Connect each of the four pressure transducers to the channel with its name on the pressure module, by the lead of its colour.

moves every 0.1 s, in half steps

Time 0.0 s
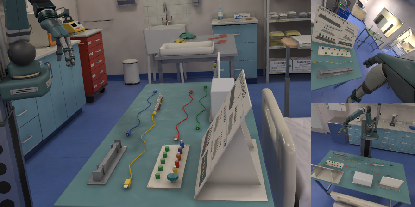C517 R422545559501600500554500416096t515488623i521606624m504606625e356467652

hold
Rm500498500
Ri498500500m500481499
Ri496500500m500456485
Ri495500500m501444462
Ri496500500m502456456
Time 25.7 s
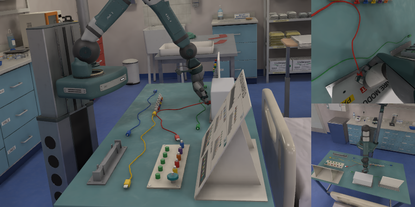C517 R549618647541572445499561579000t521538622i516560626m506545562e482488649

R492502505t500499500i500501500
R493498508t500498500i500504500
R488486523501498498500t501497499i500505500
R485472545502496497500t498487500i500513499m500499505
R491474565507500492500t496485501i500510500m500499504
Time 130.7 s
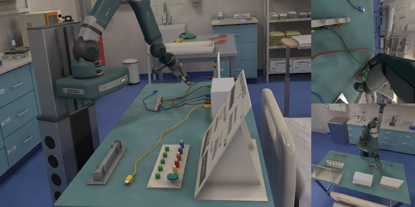C517 R532609703563574476516518597023t516521624i516573626m506543573e467482667

R422498605511478502500m500500502
R421498607511478502500
R420500608511478502500
R420502608510478503500
R421506607511480505500
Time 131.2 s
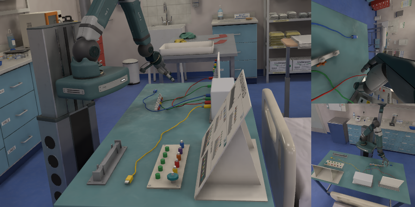C517 R512609730565576494497510599022t516521624i516573626m506543574e459482677

R419512607511480505500
R420520606510480503500
R423528603509482505500
R431538591509484505500
R441548579507486504500
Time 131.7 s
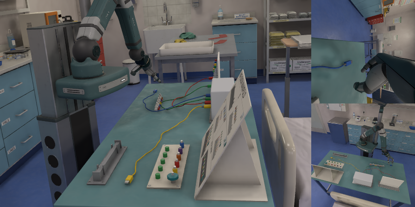C517 R494616755561578510481502598022t516521624i516573626m506543574e454489691

R459552552505492503500
R475548529503496502500
R486532515
R491514506
R496504502
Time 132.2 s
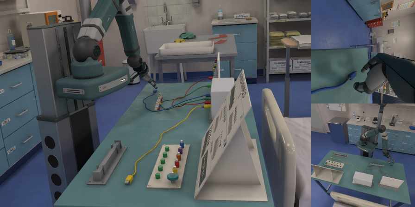C517 R489624761560579513478500598022t516521624i516573626m506543574e454497700

R497502501500500500500
hold
hold
hold
R495500497489490495500
R490502494476480490500
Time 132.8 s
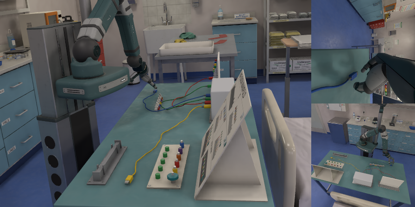C517 R489625761561578512474506596022t516521624i516573626m506543574e454497700

R488506493473478491500
R491510492476482493500
R496520495486488496500
R501528498494496499500
R512522496503508502500
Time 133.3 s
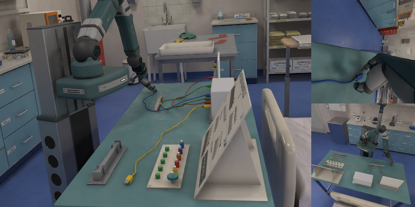C517 R488629760563577508464520591022t516521624i516573626m506543574e453498701

R526510492513518506500
R534508486524526507500
R539508482528528508500
R548508475523526505500i499500500
R556506469512522503500
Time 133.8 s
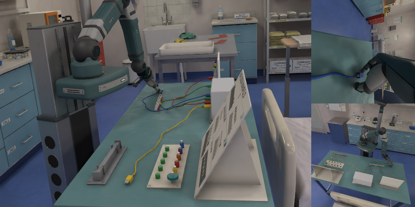C517 R497631756561579509484501599023t515521624i515574626m506543574e459502701

R551502466504516500500i500499500
R541502467500512500500
R523502477
R513502487500504500500t500499501
Ri500498500
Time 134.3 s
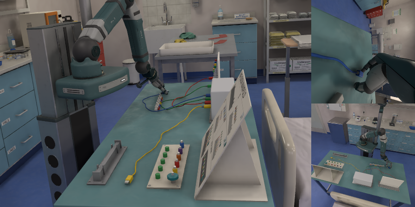C517 R504631750561579506491500600022t515521624i515574626m506543574e464502699

R505502496
Rt501499500i500498499
hold
hold
Rt502498500i500499500
hold
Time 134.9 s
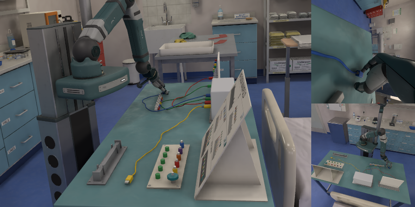C517 R505631750561579505491500600021t514521624i515572625m506543575e464502698

Ri500500501
R500496500t501503500i500497500
R498476499t501507499i501495499m500500499
R498454499t501514497i501488497m500500497
R496436500t501518496i502484496
R496436500t499498501i499502501m500500501
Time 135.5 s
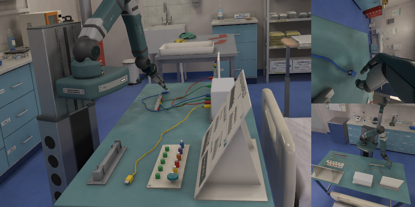C517 R505625750561579505491500600009t516530623i516564624m506543573e461496694

R490460501500498500500t500499501i500502501m500500501
R487492502t499489503i498510503m500500502
R489518503500498500500i499505501
R493530500500498500500
R496526500
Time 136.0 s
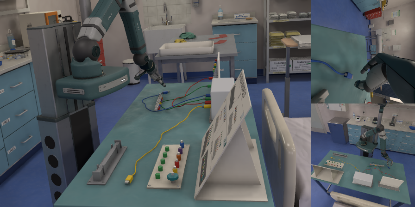C517 R502621750561579506490500599016t515525625i515568625m506543574e460494693

R497514501
hold
hold
R500500500
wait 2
R501520498
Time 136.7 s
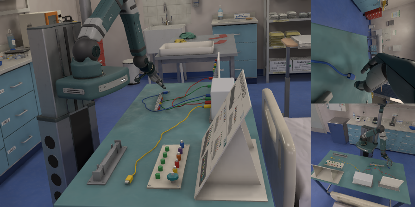C517 R502623750561579507490500599017t515525625i515569625m506543574e460496695

R502540497
R501542498
R501532498
R499518497
hold
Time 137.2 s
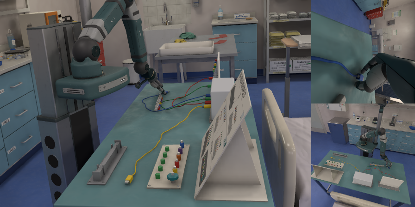C517 R502631750561579507490500599016t514525624i515569625m506543574e463502699

hold
Rt501506500i500496500
hold
R500504500i500495500
Rt502506500i501494500
Rt502505500
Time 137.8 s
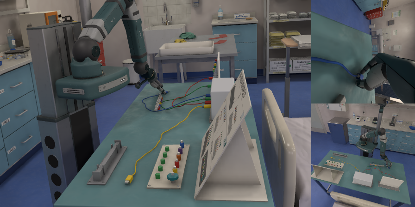C517 R502631750562579507490499599009t514531625i515567626m506543574e463502699

Rt501505500i501493500
R501504498497500501500t501506500i501492500
Rt501506499i501492499
Ri501492498
Rt501510496i502486495m500500498
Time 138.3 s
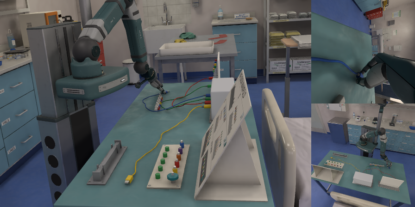C517 R502631750562579507489500599004t515535625i515564627m506543574e463502699

Rt502516494i504480493m500500497
Rt502517493i504479492
Rt502517494m500500497
Rm500500497
Rm500500497
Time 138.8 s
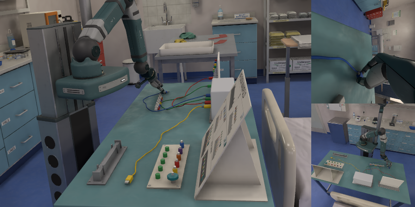C517 R502631750562578507490500599001t515537624i516562626m506544569e463502699

Rm500500497
hold
Rm500500497
hold
Rm500500497
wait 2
R500474493t503524490i505473488m500501499
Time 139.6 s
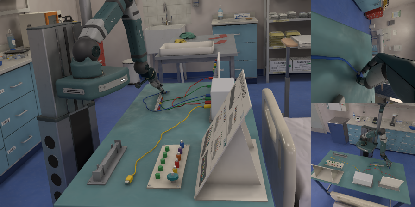C517 R502631750561579506490500599001t515537624i516562626m506544564e463502699

R499442486t503525489i505471487m500501499
R500420477497502501500t503526488
R500418465495506504500t502519492i504478491m500501499
R505410449494508506500t501515495i503482494
R507402434494510506500t502518493i504479492
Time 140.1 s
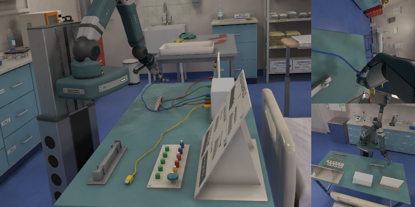C517 R502609741560580501494503600002t515536624i515562626m506545563e456485685

R505398426491512506500t502521492i504476491
R506398424491512506500t502524490i504474489
R508398425491514506500t503526488i505472487
R510396426491514506500
R510394429490514508500t503526489
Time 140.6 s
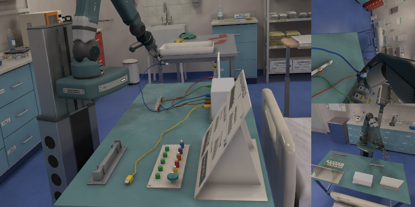C517 R503583722554583490504510599002t515537624i515561625m506545562e440469658

R513390433493514508500
R517388438493516508500
R519386441493514508500
R522382448493514508500
R523380455494514506500
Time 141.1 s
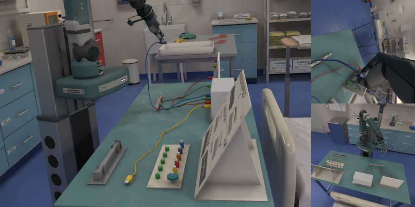C517 R506553707547586479516515598002t515536624i515561625m506545562e421466637

R527378460494512506500
R530382467494512506500
R542408481497512505500
R554446500499510502500
R558510524501504498500
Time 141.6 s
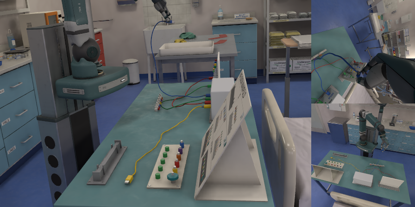C517 R515531703541587473524518595002t515536624i515561625m506545562e419466636

R554566542503500495500
R549598551504496493500
R545606553504496493500
R542608554507496492500
R542608554507498492500
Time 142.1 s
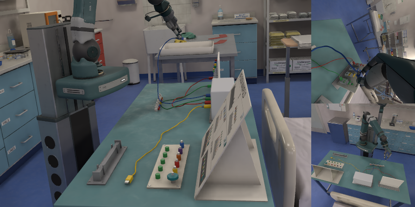C517 R528556716546586477523514596002t515536624i515561625m506545562e436467649

R541608555507496492500
R543608556507496492500
R542608558507496492500
R540608557507496492500
R541608555507496492500
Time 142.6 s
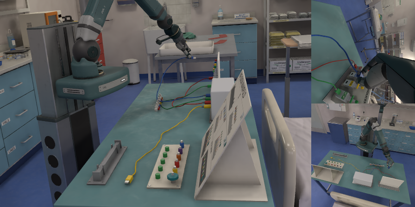C517 R539581729551584482521509597002t515536624i515561625m506545562e457477667

R541608555506498494500
R541608555506498494500
R541604555507498492500
R541592548507498492500
R539578536506500494500
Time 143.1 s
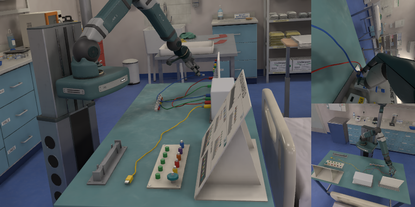C517 R552610743555582486521503598002t515536624i515561625m506545562e474496683

R539556521
R536536510502502497500
R524520503501502498500
R512510500t502520492i504478491
Rt501512496i503485495
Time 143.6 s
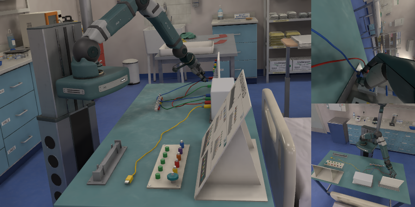C517 R558617745556582486522501597002t515536624i515561625m506545562e480505686

Rt500511497i502486496
R500500500
Rt501512496
hold
hold
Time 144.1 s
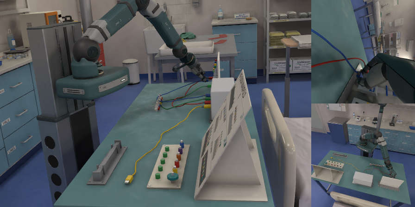C517 R558617745556582486522501598003t515535624i515561626m506545562e480506686

R508500498504504500500
R515500495509508501500
R518500494506508501500
R516500496
R513500498
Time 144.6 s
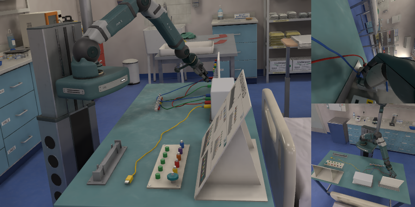C517 R562617744555583487527498596003t515535624i515561626m506545562e482507686

R510500499501500498500
R508500498
R508500498
R507500500
R508500498500500500500
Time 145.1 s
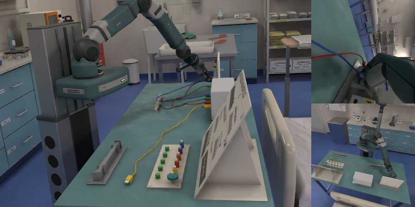C517 R564617745555582487527497596003t515535624i515561626m506545562e483508686

R508502495t501515495i503484494
R508502495501500498500t501518494i503481493
Rt502521492i504479491
Rt502524490i504477490
Rt503527489i505474489
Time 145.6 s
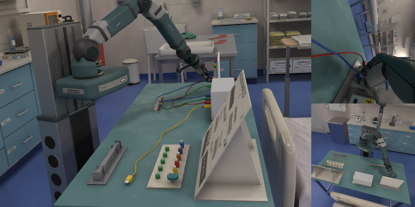C517 R564617744556582487527497596002t515535624i517560625m506545562e483508686

Rt503528488i504474488
R505500499t504532485i505469485
R512500496498500499500t505538479i508464479
R519500493t505539479i508463478
R522502490498502499500
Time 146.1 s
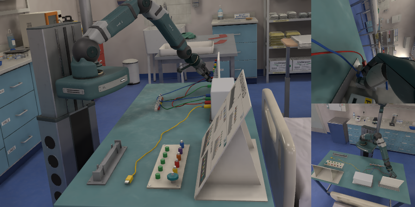C517 R565617744556581486527498596001t516536624i516560625m506545562e483509686

R522502490
R526502488
R529502487500504500500
R525504489
R517502487
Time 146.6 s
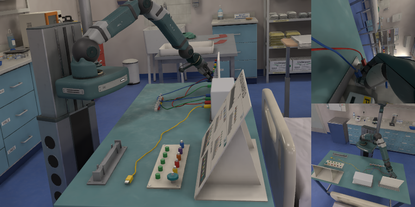C517 R568617744556582485528498596002t515536624i517560625m506545562e484510685

hold
hold
R516502489
hold
hold
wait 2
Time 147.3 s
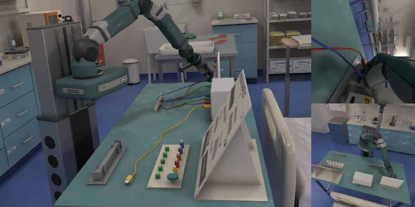C517 R568617744556582485528498596001t515536624i517560625m506545562e484510685

hold
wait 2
R522504487
R525504485499502497500
R529504483
R534504483
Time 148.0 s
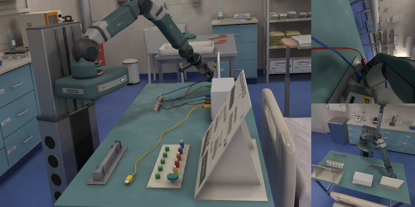C517 R568617744556581485527499596002t515536624i517559625m506545562e485510685

R534504483
hold
R532504482501504498500
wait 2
R525506485
R516504489501502498500
R510504492
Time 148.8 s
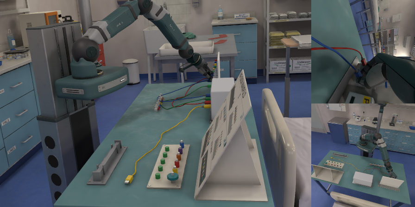C517 R568617744556581485528498596002t515536624i517560625m506545562e485510685

R503504495500500500500
R504504493
R506504494
R506504494
hold
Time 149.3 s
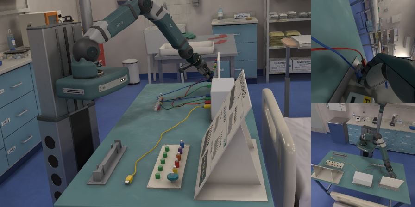C517 R568617744556581486527498596002t514536624i516560625m506545562e484510686

R501500498500500500500 B500500500
hold
hold
hold
R500500500
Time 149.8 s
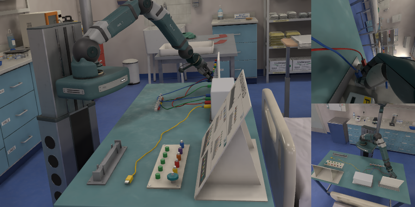C517 R567617744556581486527498596002t514536624i516560625m506545562e484510685

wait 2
Rt507539478
Rt507538480i507465480
R502500497t503519493i503482493
R505502496t500499500i500501500
Rt500497500i500502500
R501502498t499496500i499504500
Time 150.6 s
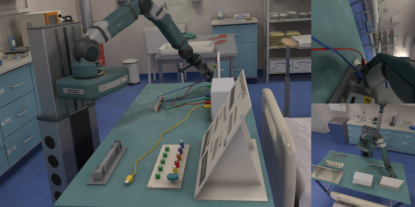C517 R567617744556581486527498596005t514534624i516562625m506545562e484510686

R496502500t500496500
R490502501502500501500
R486500503t500496500m500500501
R482500506t501497500i500499500m500499505
R485500505500498500500t501498500i500499500m500498507
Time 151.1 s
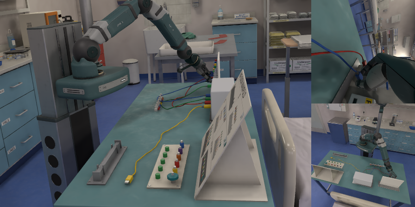C517 R565618744556582487527497596011t514529624i516564625m506545564e483509686

Rt501500500i499500500m500499504
R496500502m500498505
Rm500499504
Rm500499504
hold
